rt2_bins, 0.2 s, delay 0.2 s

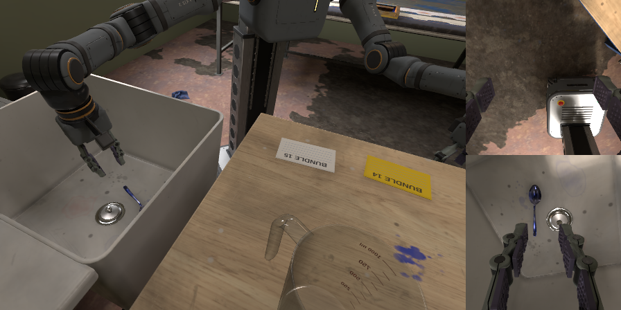R 403 -620 296, -6 9 -99, 40 -91 -11, 36. L 641 216 239, 0 0 -100, 0 -100 0, 106. Camera 883 -523 717, -67 29 -68, 36 93 5

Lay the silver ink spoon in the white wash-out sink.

0 129 128 129 128 128 128 168 128 128 128 128 128 128 0
